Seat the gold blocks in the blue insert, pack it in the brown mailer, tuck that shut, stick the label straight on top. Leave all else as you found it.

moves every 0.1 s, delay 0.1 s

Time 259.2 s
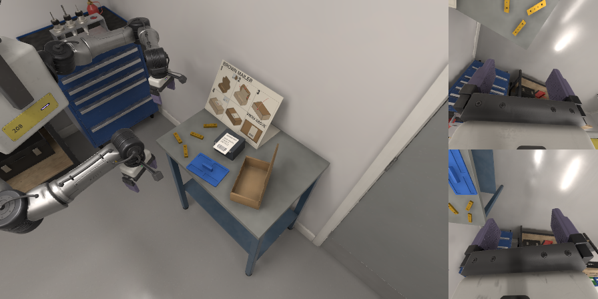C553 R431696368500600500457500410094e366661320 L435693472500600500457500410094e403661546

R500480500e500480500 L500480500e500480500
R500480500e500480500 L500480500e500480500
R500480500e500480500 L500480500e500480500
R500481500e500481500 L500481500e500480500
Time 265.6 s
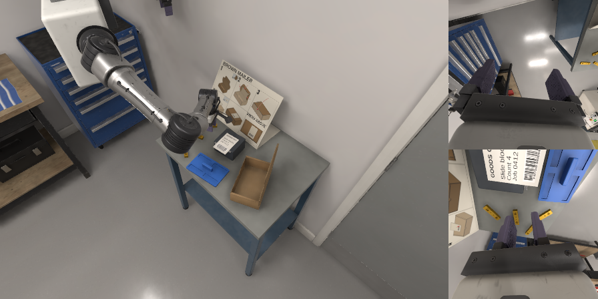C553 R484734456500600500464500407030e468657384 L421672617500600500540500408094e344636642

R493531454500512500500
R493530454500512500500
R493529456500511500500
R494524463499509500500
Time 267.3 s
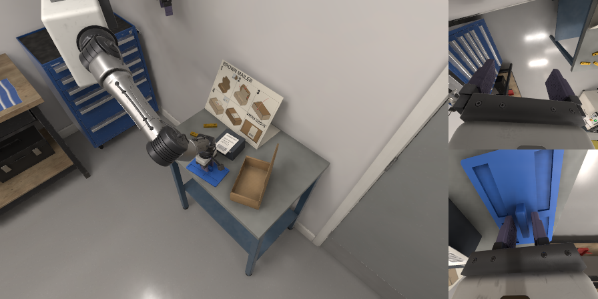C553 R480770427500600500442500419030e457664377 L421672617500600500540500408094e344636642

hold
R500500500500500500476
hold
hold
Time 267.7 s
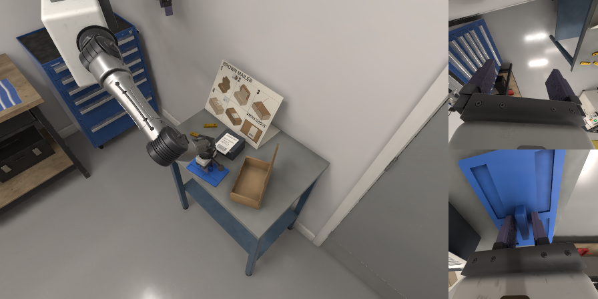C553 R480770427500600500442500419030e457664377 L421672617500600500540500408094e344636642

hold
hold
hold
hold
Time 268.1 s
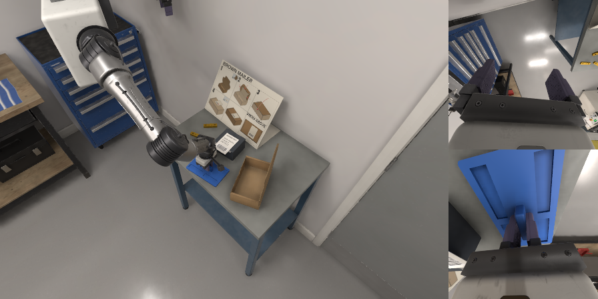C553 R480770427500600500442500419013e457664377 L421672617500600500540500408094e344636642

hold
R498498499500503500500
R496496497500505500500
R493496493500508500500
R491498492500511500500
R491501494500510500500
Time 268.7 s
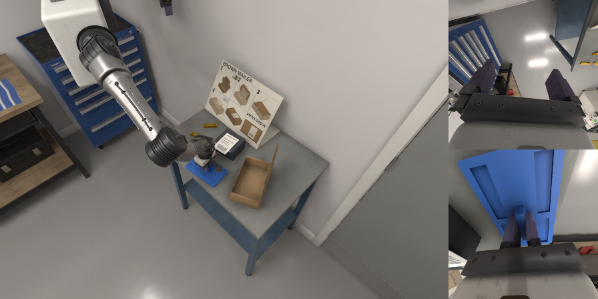C553 R478769426500600500436500423013e456663375 L421672617500600500540500408094e344636642

R494504496500506500500
R498503498500503500500
hold
hold
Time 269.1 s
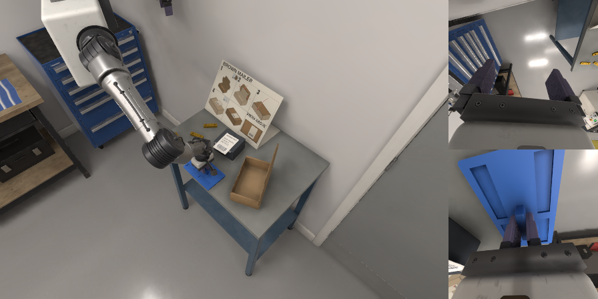C553 R475770424500600500428500430013e454663374 L421672617500600500540500408094e344636642

R500500500500500500517
hold
hold
hold
hold
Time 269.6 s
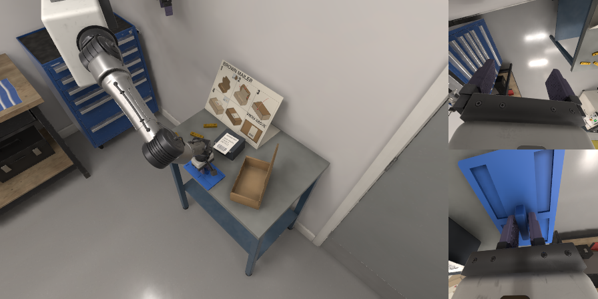C553 R475770424500600500428500431026e454663374 L421672617500600500540500408094e344636642

hold
R500499500
R499490500
R499481503500499500506
R497480517500497500500
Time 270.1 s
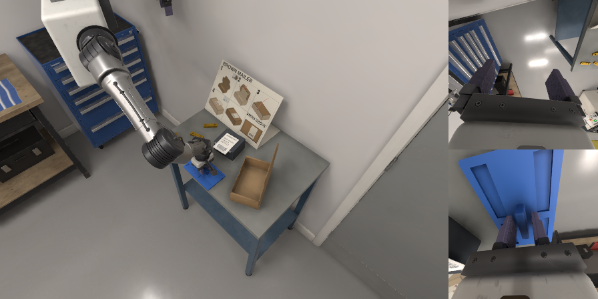C553 R475769424500600500428500430030e454662373 L421672617500600500540500408094e344636642

R493483535500494500500
R490489547500492500500e512512516
R489493551500492500500e515516522
R490495551500492500500
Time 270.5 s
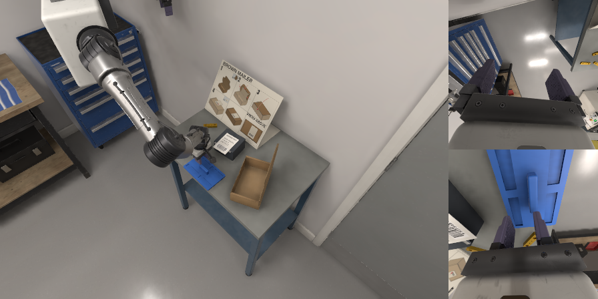C553 R472762436500600500434500425036e456663376 L421672617500600500540500408094e344636642

R489495551500492500500
R489495551500492500500
R489494550500492500500
R490494550500491500500e514518535
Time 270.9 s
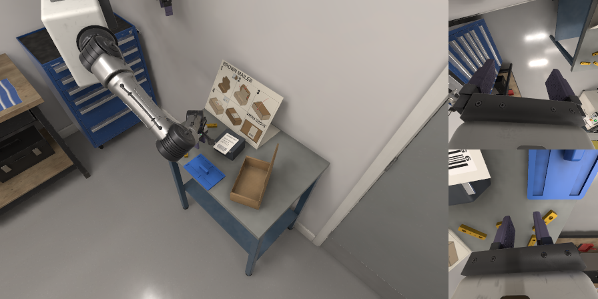C553 R468759458500600500443500418036e462672387 L421672617500600500540500408094e344636642

R490495548500492500500e514516536
R492496538500494500500
R494497526500496500500
R497498513500497500500
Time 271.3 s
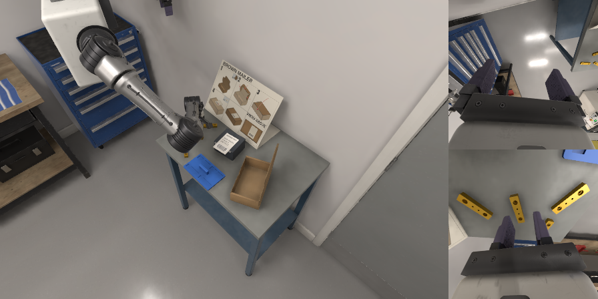C553 R464757477500600500453500412036e467679402 L421672618500600500540500408094e344636642

R499500505
hold
hold
hold
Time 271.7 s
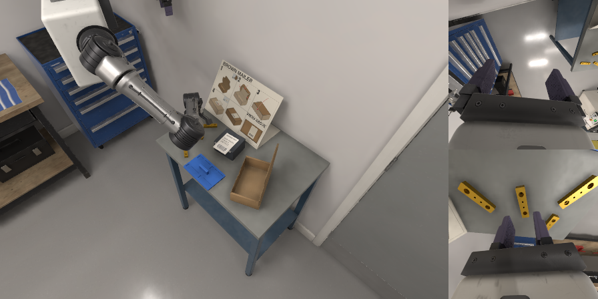C553 R463757481500600500455500411036e467680405 L421672617500600500540500408094e344636642

hold
R500500499
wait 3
R500510500
R500521500
R499530500
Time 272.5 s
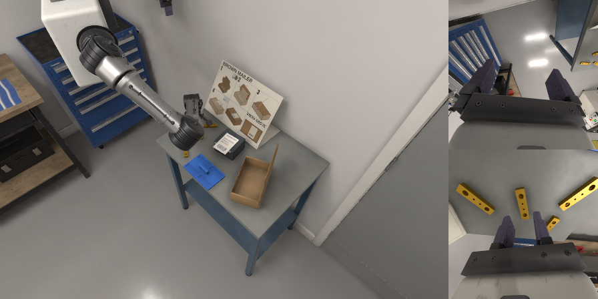C553 R463760480500600500455500411036e467681405 L422672617500600500540500408094e344636642

R500533500
R501527500e496509508
R501517500e499504506
R501508500
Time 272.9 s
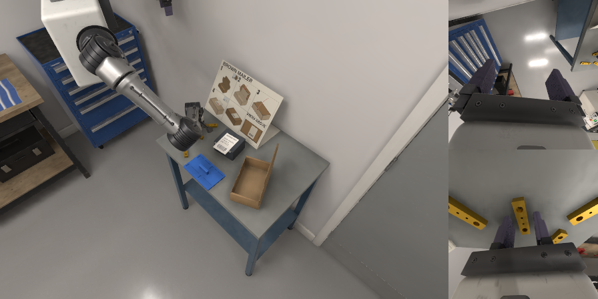C553 R463772480500600500455500411036e464686408 L421672617500600500540500408094e344636642

R499503499
hold
R500500500500500500473
hold
R500500500
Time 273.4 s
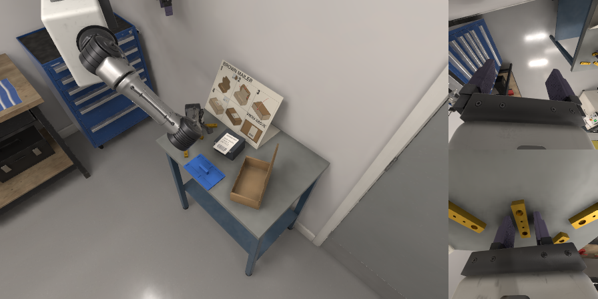C553 R463773480500600500455500411036e464687409 L421672617500600500540500408094e344636642

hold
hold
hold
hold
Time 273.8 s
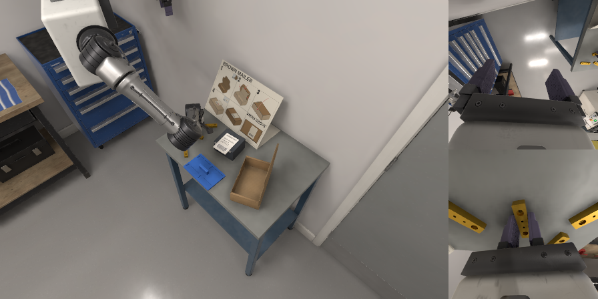C553 R463773480500600500455500411018e464687409 L421672617500600500540500408094e344636642

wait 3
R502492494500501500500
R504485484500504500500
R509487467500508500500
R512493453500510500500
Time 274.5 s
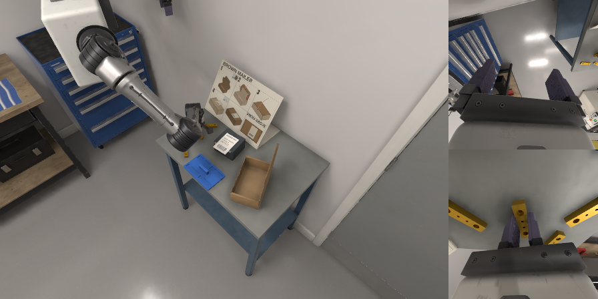C553 R464770478500600500453500412018e464684406 L421671618500600500540500408094e344636642

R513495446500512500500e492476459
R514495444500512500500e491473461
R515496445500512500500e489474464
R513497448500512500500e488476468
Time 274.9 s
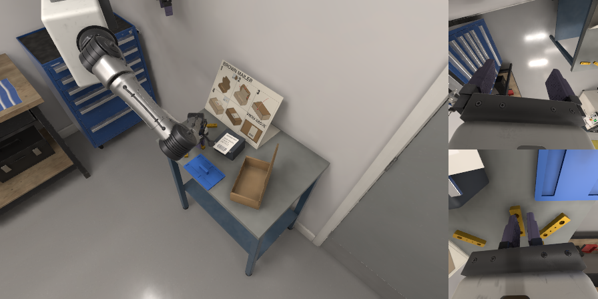C553 R469767456500600500439500421012e461675389 L421672617500600500540500408094e344636642

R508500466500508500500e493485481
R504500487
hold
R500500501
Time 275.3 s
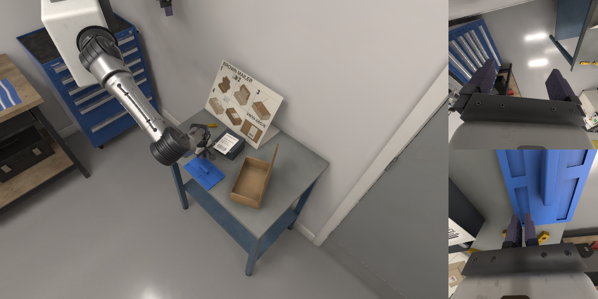C553 R473767441500600500430500428009e458668380 L421672617500600500540500408094e344636642

hold
R500500501500500500527
R499497507
R497493514500499500500
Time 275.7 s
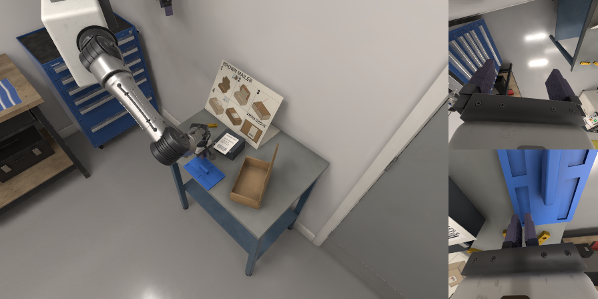C553 R473767441500600500430500428009e458668380 L421672617500600500540500408094e344636642

R493489524500498500500
R490486533500497500500
R489485537500497500500
R490485536500497500500
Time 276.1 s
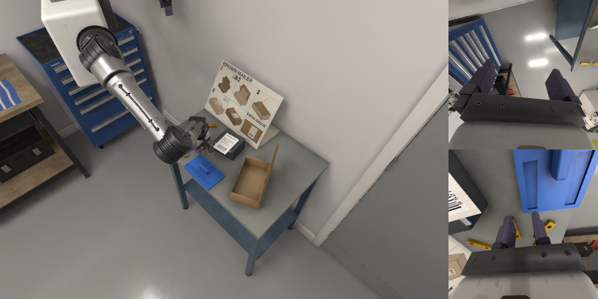C553 R470762451500600500432500427036e460670384 L421672617500600500540500408094e344636642

R492487530500497500500e510507517
R494491522
R497496511
hold
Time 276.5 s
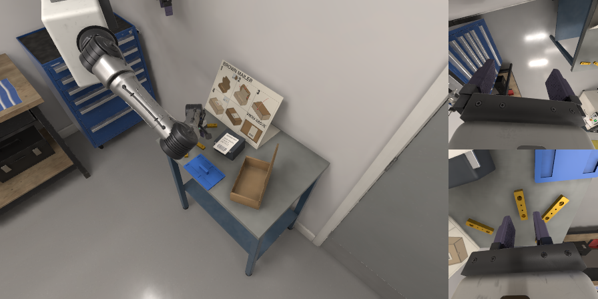C553 R467757464500600500435500424036e463674391 L422672617500600500540500408094e344636642

R500500500
hold
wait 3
R500500501
hold
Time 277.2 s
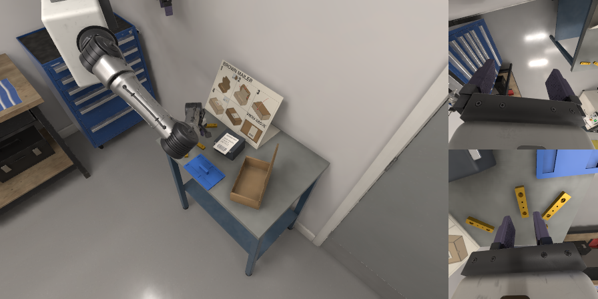C553 R466757464500600500435500424036e463674391 L421672617500600500540500408094e344636642

hold
hold
R500510500
R500521500
R500530500
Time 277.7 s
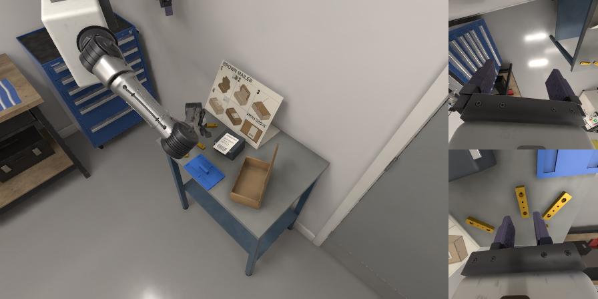C553 R467758465500600500435500424036e463675392 L422672617500600500540500408094e344636642

R500534500
R500528500
R500519500
R501508499
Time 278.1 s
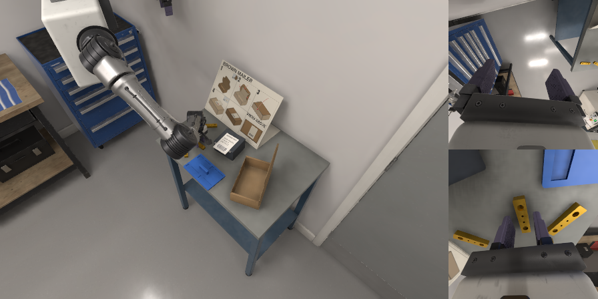C553 R466771465500600500435500424036e461681396 L421672617500600500540500408094e344636642

R500502500
hold
R500500500500500500474
R500500500
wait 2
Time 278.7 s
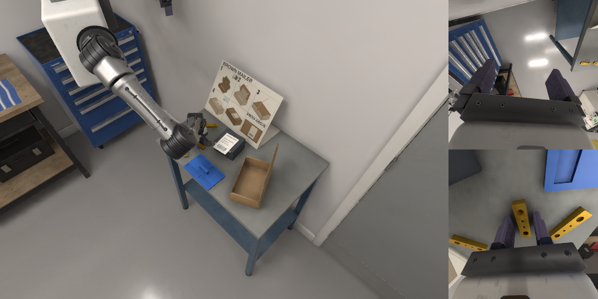C553 R467773465500600500435500424036e461682396 L421672617500600500540500408094e344636642

hold
hold
hold
hold
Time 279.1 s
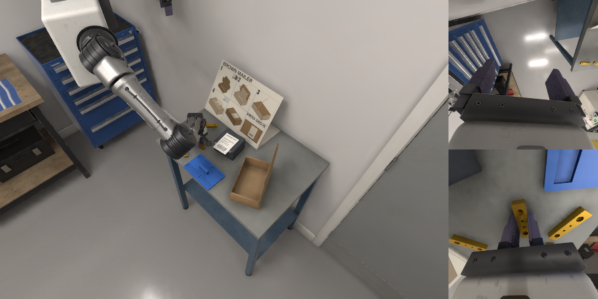C553 R467773465500600500435500424018e461682396 L421672617500600500540500408094e344636642

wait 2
R501492495e503492495
R503485488500501500500
R508486472500503500500
R511491459500505501500
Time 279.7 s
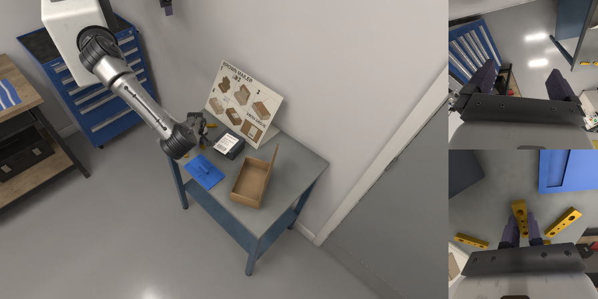C553 R468769461500600500434500425018e461679394 L422672617500600500540500408094e344636642

R513494452500505500500
R513495454500505500500
R509500465500504500500
R505506479e498492493
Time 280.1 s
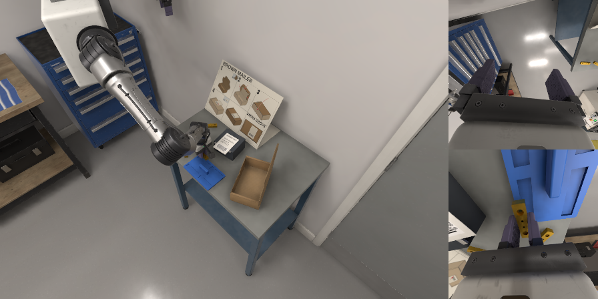C553 R473767442500600500429500430018e458670382 L421672617500600500540500408094e344636642

R502506492
R502502498
hold
hold
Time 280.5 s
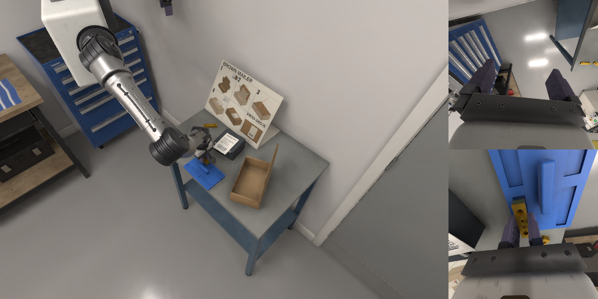C553 R474769439500600500428500430018e457668380 L421672617500600500540500408094e344636642

R500504500500501500500
R500508500
R500509500
R500507500
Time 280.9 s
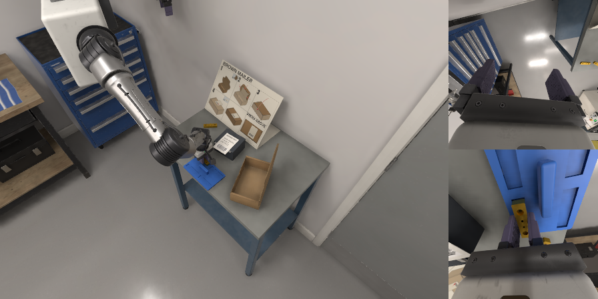C553 R474771438500600500427500431018e457669380 L421672617500600500540500408094e344636642

R500504500
hold
hold
R500500500500500500510
R500500500500500500509
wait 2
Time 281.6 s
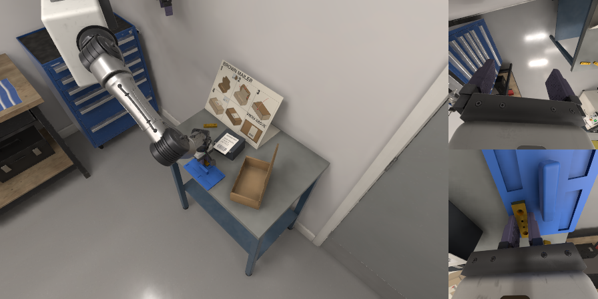C553 R474772438500600500428500431018e457670381 L421672617500600500540500408094e344636642

hold
hold
R500499500
R500491500
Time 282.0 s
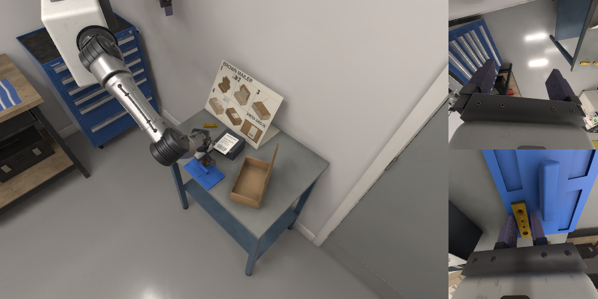C553 R474772438500600500428500431027e457670381 L421672617500600500540500408094e344636642

R499482502500500500509
R492477510500501500500
R482478519500503500500
R472484529500505500500
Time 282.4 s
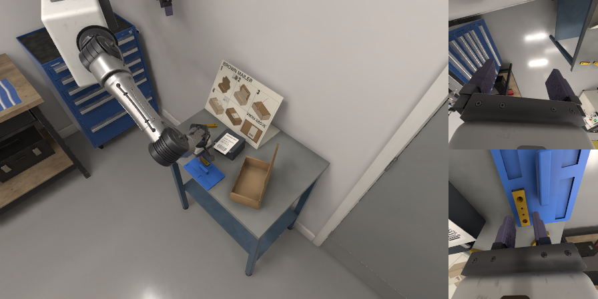C553 R472765441500600500427500432036e457668379 L422672617500600500540500408094e344636642

R467491534500506500500e502515512
R466494536500506501500
R466494536500505501500
R466495535500505500500
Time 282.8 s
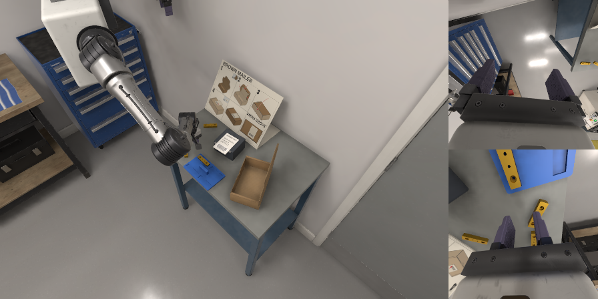C553 R458760455500600500421500438036e457673383 L421672617500600500540500408094e344636642

R466495536500506500500
R467494535500506500500e499525526
R469494533500505500500e494527525
R475496527500504500500e486527519
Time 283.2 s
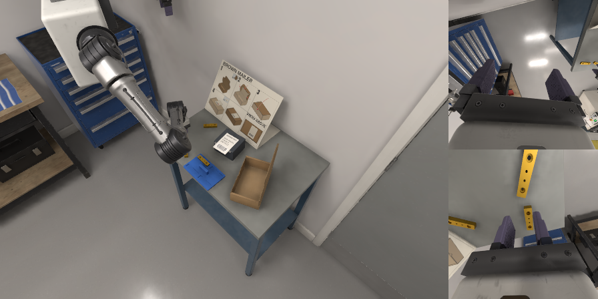C553 R444758470500600500416500445036e456684392 L421672617500600500540500408094e344636642

R481498519500503500500e483523512
R490499509500502500500e489513506
hold
hold
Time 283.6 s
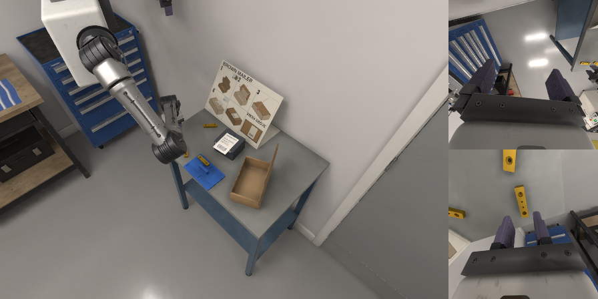C553 R437757477500600500414500449036e451693398 L421672617500600500540500408094e344636642

hold
hold
R501509500e492505500
R501520500e485511500
R499530500
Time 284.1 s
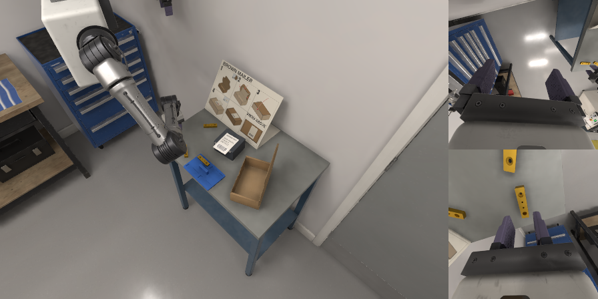C553 R437758477500600500414500449036e449693398 L422672617500600500540500408094e344636642

R500533500
R501528500
R500518500
R499509500
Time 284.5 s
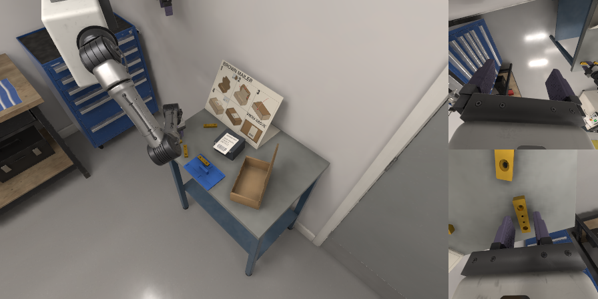C553 R437771477500600500414500449036e444698400 L421672617500600500540500408094e344636642

hold
R501500500
R501499500500499500474
hold
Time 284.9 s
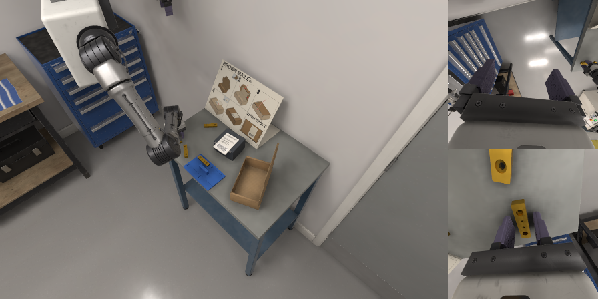C553 R437773477500600500414500448036e444699400 L421672617500600500540500408094e344636642

R500500500500500500500
hold
hold
hold
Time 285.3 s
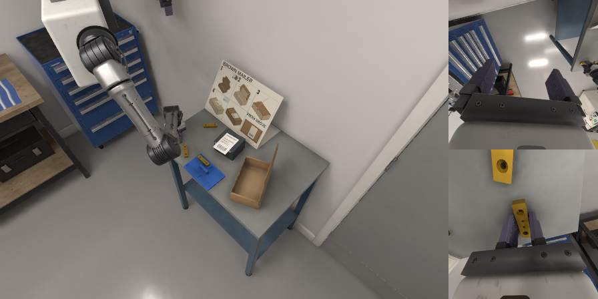C553 R437773477500600500415500448019e444699400 L421672617500600500540500408094e344636642

hold
hold
R501491497
R504482491500499500500
R510477478500497500500
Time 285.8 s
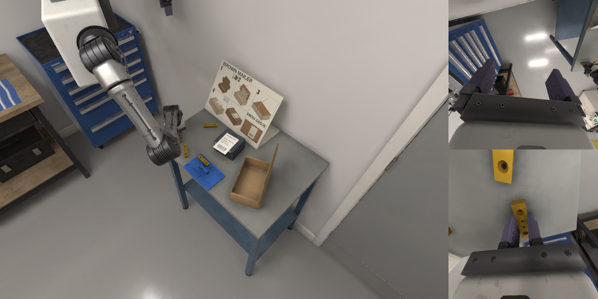C553 R437771476500600500415500448018e444698400 L421672618500600500540500408094e344636642

R516477467500495500500e511470469
R519480458500495500500e511463465
R520485456500495500500
R520491454500494500500
